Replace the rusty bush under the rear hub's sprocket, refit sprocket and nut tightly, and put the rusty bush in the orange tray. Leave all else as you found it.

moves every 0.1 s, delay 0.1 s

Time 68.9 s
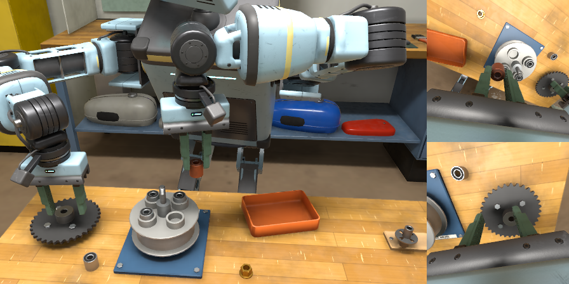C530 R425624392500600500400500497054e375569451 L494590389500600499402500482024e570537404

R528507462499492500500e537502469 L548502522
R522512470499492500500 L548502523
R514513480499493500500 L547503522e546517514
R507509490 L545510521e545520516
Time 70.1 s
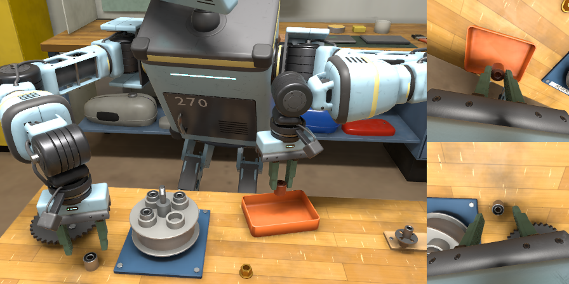C530 R439629373501600499402500482054e393571436 L536621409500600500402500480024e612558416

hold
hold
hold
R500509501500500500486 L500512500
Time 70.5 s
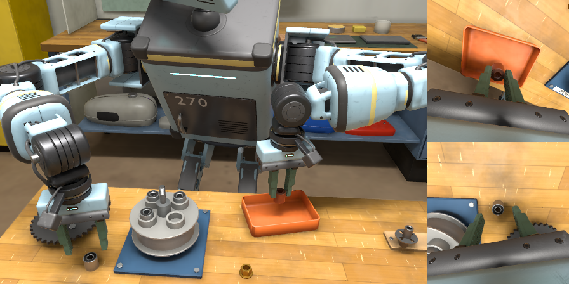C530 R438629373501600499402500482054e393571436 L536623409500600500402500480024e612559416

R500518502 L500523500
R500519501 L500522500
R500513500500500500460 L499515500
R500506500 L500510501
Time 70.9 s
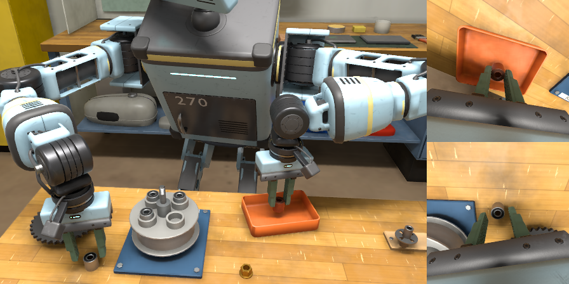C530 R439635374500600500402500482040e393574436 L536631409500600500402500480024e612562415

R500502500 L500508500
hold
hold
hold
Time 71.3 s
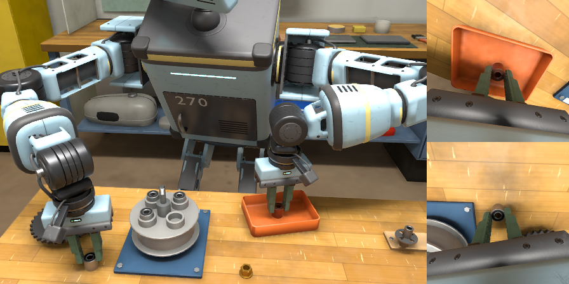C530 R439636374500600500402500482025e393575436 L536634409500600500402500480024e611564414

L500500500
L500502500
L500504500
R500500500 L500500500
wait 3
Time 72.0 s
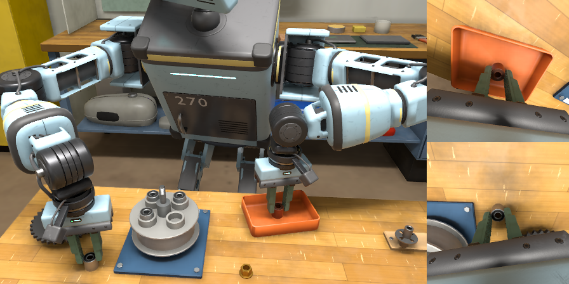C530 R439636374500600500402500482025e393575436 L536634409500600500402500480024e612564414

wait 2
R500487500 L500500500500500500518
R500473500 L500498500
R500460500 L500487500500499500500
R500452501 L500474498500498500500
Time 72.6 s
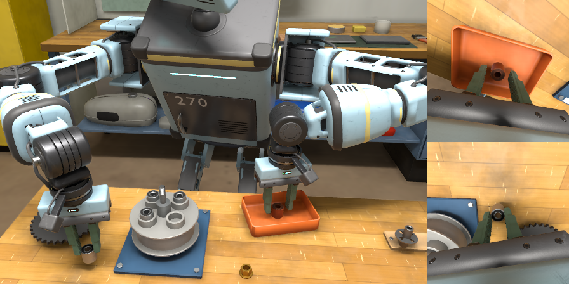C530 R438628374500600500402500482025e393572436 L536633409500600500402500480042e612564414

R499448501e501472502 L496466490500496500500
R500449501 L491466482500495500500
R504449501 L487479478500495500500
R509453503 L488494478500496500500
